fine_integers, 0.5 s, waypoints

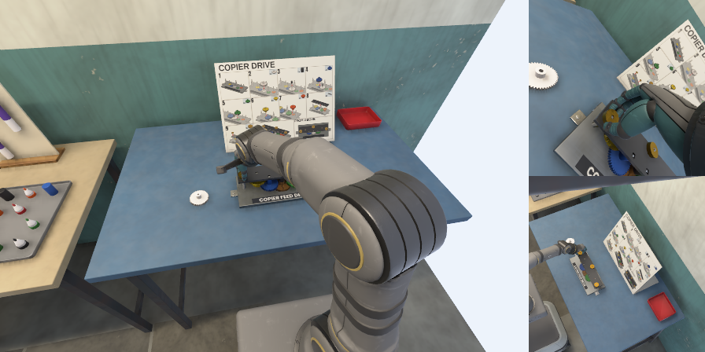R 502 131 75, -1 0 -100, 99 12 -1, 19, tips 13 23 104, 20 56 105, 5 55 105. Base. Head -9 47. Camera 18 146 574, 68 -11 -73, -16 -99 0
50227,13095,7525,-20739,-23432,78,1947,1288,2323,10408,2014,5597,10502,479,5463,10466,0,0,0,-1609,8140

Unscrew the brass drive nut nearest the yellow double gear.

50270,13137,7696,-6327,-30758,-3,453,1388,4077,9828,1917,4689,10297,479,4748,10257,-10,13,1,-1611,8139
